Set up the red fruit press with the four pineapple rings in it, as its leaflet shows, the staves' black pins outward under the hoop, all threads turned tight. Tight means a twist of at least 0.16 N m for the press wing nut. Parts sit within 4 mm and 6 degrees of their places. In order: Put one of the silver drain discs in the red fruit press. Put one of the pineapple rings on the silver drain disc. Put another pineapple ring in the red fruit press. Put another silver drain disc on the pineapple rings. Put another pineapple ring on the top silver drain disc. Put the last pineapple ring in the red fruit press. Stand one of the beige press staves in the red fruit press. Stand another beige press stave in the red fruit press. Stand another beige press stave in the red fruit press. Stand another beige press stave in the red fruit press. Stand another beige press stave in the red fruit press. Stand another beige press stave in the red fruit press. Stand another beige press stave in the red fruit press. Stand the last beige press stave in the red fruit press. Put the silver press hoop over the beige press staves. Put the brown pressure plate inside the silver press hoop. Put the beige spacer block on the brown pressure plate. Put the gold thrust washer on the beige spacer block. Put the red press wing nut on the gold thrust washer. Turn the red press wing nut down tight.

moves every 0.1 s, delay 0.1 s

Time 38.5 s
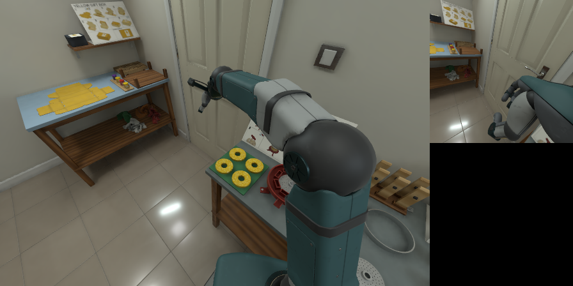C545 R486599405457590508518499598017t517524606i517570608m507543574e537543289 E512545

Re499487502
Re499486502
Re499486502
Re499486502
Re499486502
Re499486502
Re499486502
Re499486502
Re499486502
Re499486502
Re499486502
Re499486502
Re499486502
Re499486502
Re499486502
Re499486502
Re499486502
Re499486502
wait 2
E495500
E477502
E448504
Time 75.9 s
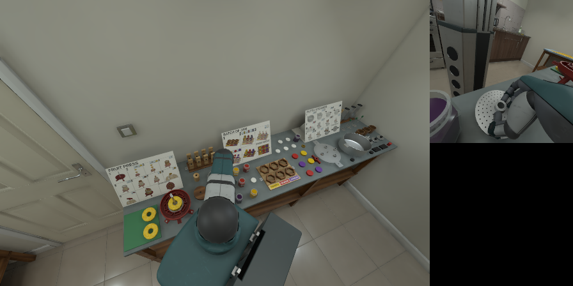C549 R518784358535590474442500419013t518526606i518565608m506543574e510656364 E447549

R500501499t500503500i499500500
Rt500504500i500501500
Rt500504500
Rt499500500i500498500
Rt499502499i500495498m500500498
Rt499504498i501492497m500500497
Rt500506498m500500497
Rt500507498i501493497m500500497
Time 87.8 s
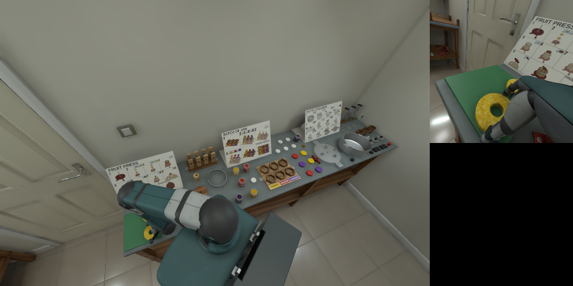C549 R403778314471592474432499573055t516497625i516591626m506544569e426644315 E447549

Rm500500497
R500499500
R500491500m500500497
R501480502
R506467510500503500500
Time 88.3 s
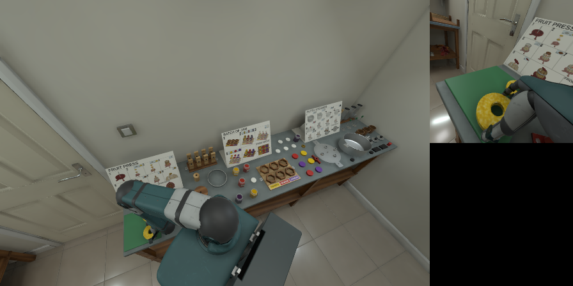C549 R403772315471592474432500573054t515500625i515592626m506544565e425640315 E447549

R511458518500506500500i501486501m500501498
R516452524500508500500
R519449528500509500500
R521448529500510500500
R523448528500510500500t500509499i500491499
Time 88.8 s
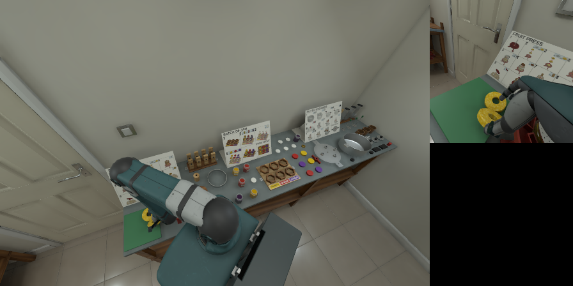C549 R411748327467592478444499583035t516512626i516579627m506545563e428615328 E447549

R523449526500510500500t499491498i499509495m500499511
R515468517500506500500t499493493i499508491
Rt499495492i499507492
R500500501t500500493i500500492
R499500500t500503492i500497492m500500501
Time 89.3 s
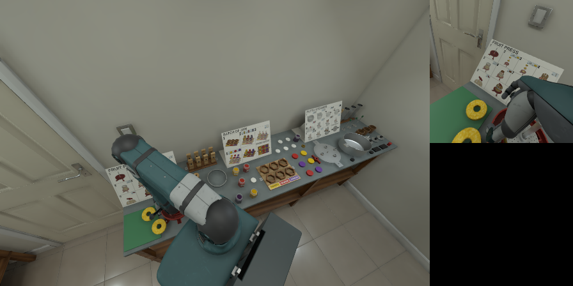C549 R418734335466592482451499587040t515509618i515583617m506544574e433602334 E447549

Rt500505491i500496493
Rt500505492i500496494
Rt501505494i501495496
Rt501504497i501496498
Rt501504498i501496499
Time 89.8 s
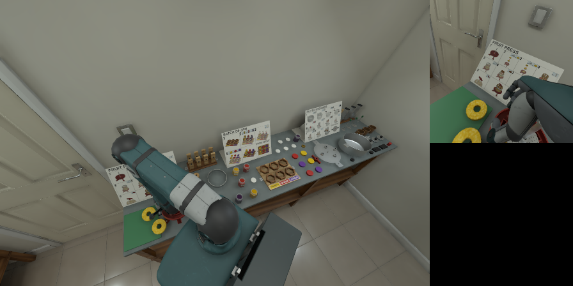C549 R418734335466592482451499587029t516516607i516576608m506544574e433601334 E447549

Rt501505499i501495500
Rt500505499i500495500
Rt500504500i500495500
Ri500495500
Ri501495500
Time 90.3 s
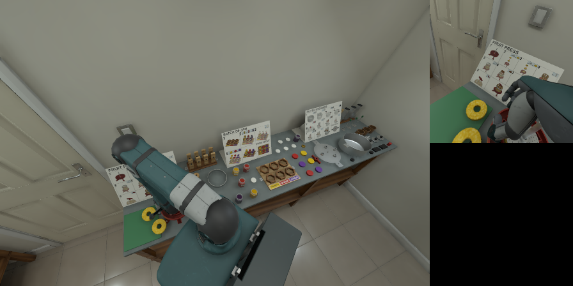C549 R418734335466592482451499587019t516522607i517569607m506544574e433601334 E447549

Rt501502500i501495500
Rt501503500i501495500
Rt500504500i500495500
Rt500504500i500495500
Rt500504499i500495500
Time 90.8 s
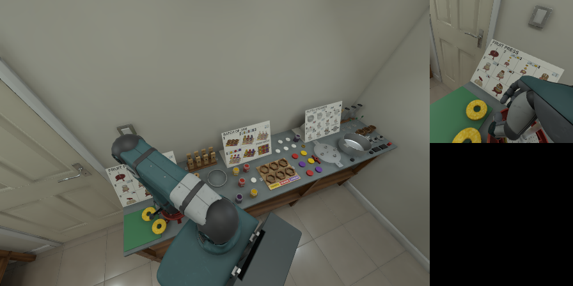C549 R417734335466592482451499587010t517527607i518561608m506544574e433601334 E447549

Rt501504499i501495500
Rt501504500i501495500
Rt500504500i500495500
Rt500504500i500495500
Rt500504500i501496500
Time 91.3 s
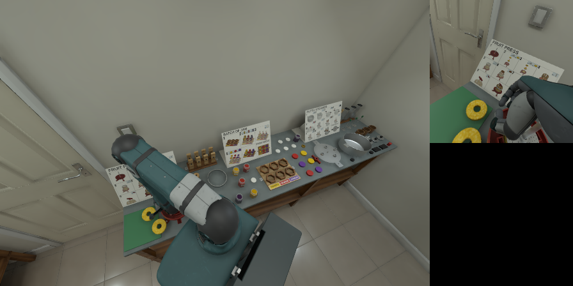C549 R417734335466592482451499587001t518533606i519554608m506544574e433601334 E447549

Rt500504500
R498503500t499493500i498514500
R493510502500499500500t499482502i497526500
R486520504500498499500t498480509i496532513
R478532506501496498500t499476516i497535517
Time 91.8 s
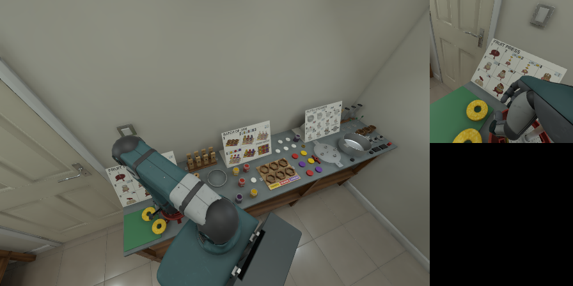C549 R414738336466592481450500587024t517520610i516576613m506544574e432605333 E447549

R472541507501495499500t499469514i499529511
R468547508501495499500t501474507
R467548508501495498500t500485500i501506499
R469544507501496498500t499495499
R475536506501497499500
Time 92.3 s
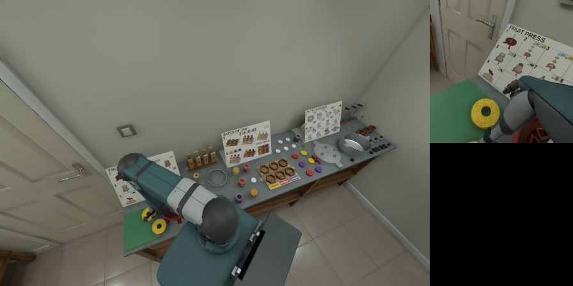C549 R398763339471594480442500582071t516489623i515606624m506544574e429626330 E447549

R483524504501498500500
R490513502501498500500
R495507501
R498503501500500500500
hold
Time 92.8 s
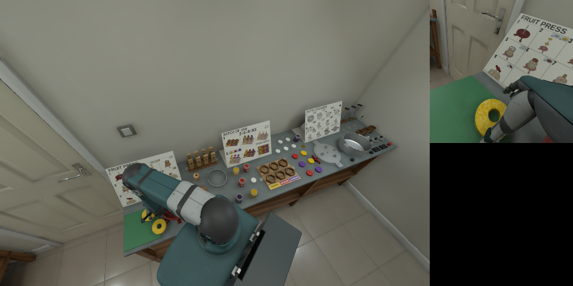C549 R392770340472594480440500580072t515488623i516606624m506544574e429634328 E447549

hold
hold
R500508501
R499516502
R499517502
R500514501
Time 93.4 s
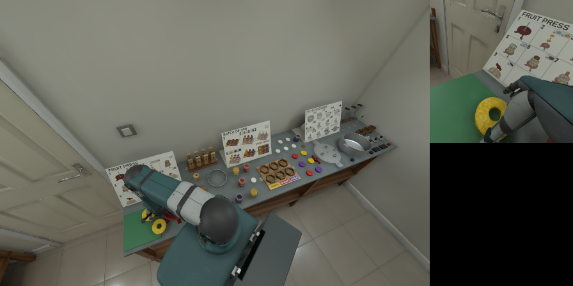C549 R392775340472594480440500580072t515488623i516606624m506544574e430639328 E447549

hold
R501503500
hold
hold
Rt500504501i500495501
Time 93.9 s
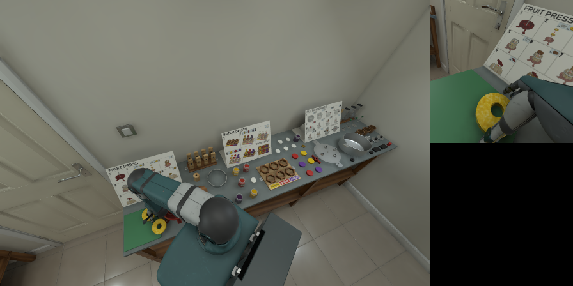C549 R392778341472594480440499580068t515490624i516603625m506544574e431642327 E447549

hold
Rt500506501i500494501
Rt500506501i500492501
Rt500506500
Rt500505500i500494500
Rt500501500i500499500
Rt500506501i500493501m500500499
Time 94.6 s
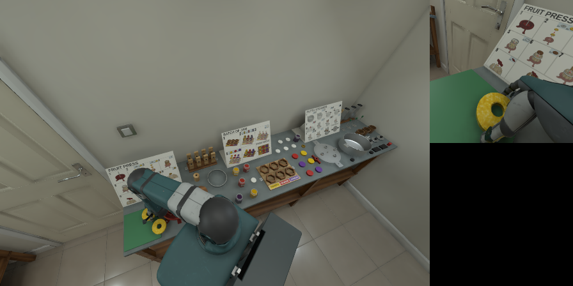C549 R392778340472594480440500580058t516496624i516595625m506544574e431642327 E447549

Rt500513502i500487501m500500497
Rt500517502i500484501
Rt500517502m500500497
Rt500518501i500484500m500500497
Rm500500497
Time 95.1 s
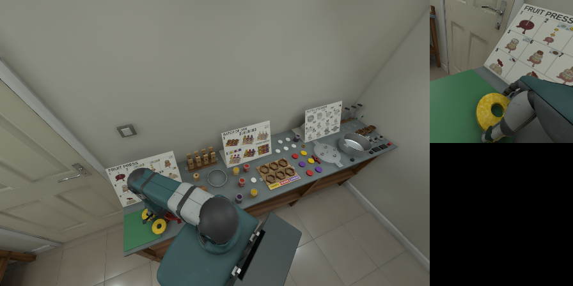C549 R392778340472594480440500580056t515497625i515592626m506544571e431641327 E447549

R500500501i501484501m500500497
Rm500500497
hold
Rm500500497
R500495500
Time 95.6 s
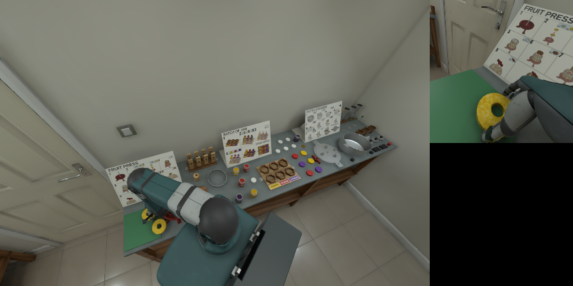C549 R392777340472594480440500580055t515498625i515592626m506544565e431641327 E447549

R500486501
R504473502500501500500m500501498
R511461505500502500500
R518453507500504500500
R524448509500505500500
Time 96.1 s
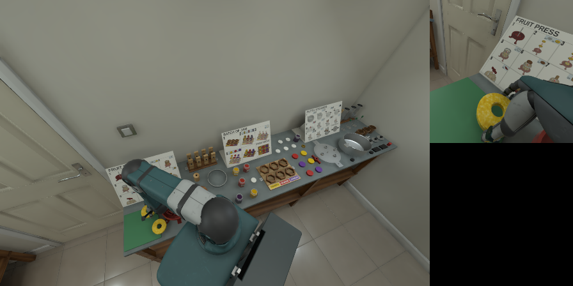C549 R396761343471594481443499582055t515499625i515592626m506545563e430625331 E447549

R528447510500506500500
R531447510500507500500
R532447509499507499500
R533448509499507499500
R536451508500507500500
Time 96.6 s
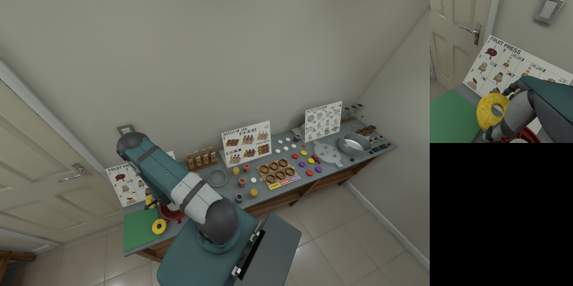C549 R413732348469594484454500589055t515499625i515592626m506545563e438597338 E447549

R541454507500508500500
R544464506500510500500
R546480504500510500500
R538495502500508499500
R523505501500505499500
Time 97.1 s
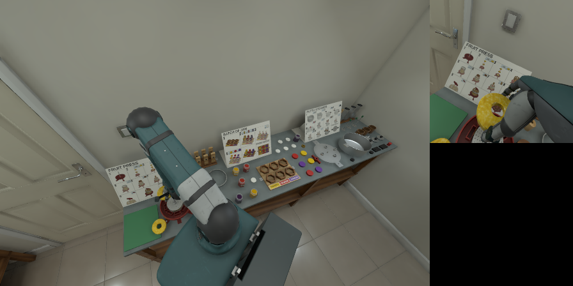C549 R434717351467594490469499595055t515499625i515592626m506545563e450583344 E447549

R510508501500503500500
R504506501
hold
hold
R501500500
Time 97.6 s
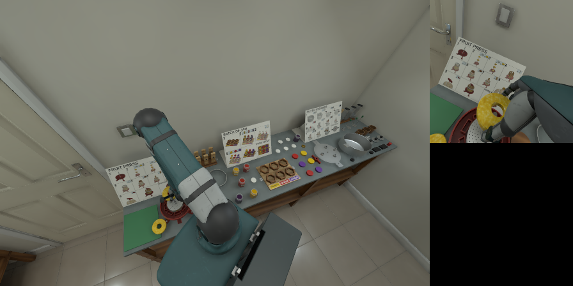C549 R437720351467594491471499596055t515499625i515592626m506545563e451586347 E447549

hold
hold
hold
R500504500
R499508500
R499510500
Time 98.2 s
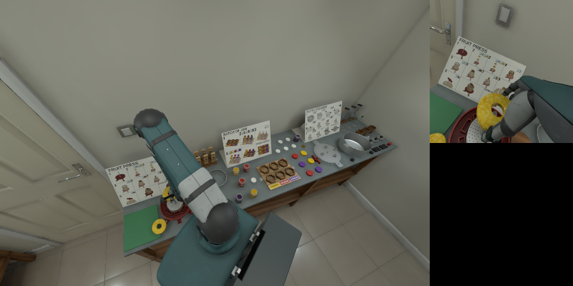C549 R437722351467594491471499596055t515499625i515592626m506545563e450588347 E447549

R500512499
R501518500
R501526500
R500534500
R500540500
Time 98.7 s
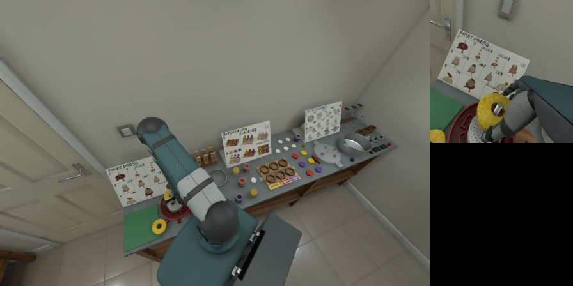C549 R437734351467594491471499596055t515499625i515592626m506545563e448602350 E447549

R500542500
R501540500
R501532500
R501522500
R501510500
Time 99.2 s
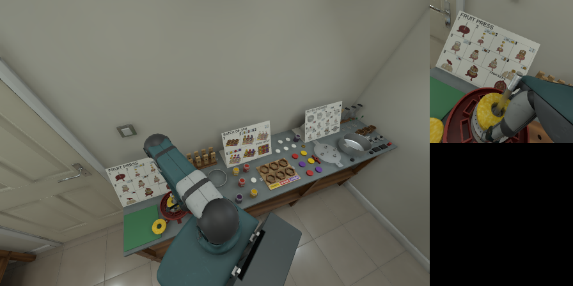C549 R437753351467594491471499596055t515499625i515592626m506545563e447621351 E447549

hold
hold
R500500501
Rt501512501i500488500
R500500500t500504500i500496500
Rt500499500i500501500
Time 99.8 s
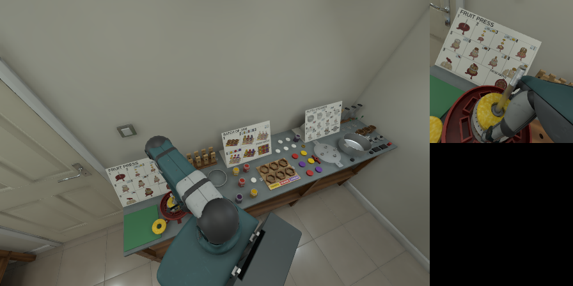C549 R437753351467594491471499596056t515498624i515593625m506545563e447622351 E447549

Rt500497500i500503500
Rt500495500i500504500
Rt500492499i500509499m500499505
Rt500495499m500498507
Rm500498508
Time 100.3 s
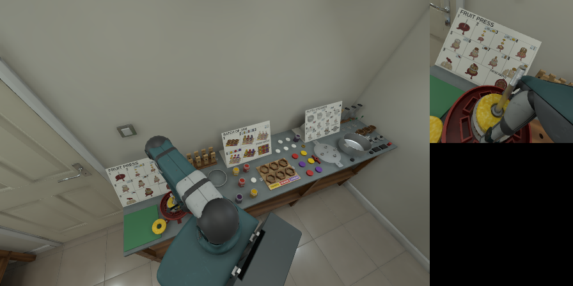C549 R437753351467594491471499596069t515490624i515603624m506543567e447622352 E447549

Rm500500506
Rm500501504
hold
hold
R500489500t500498500i500502500m500500501
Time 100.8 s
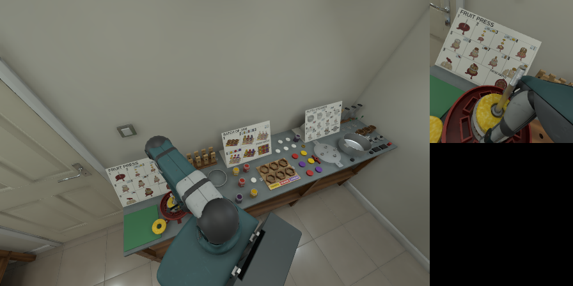C549 R437753351467594491471499596069t515490623i515604624m506544573e447622352 E447549

R500476500
R500461500
R500449500
R499440500500499499500
R497439498500496496500
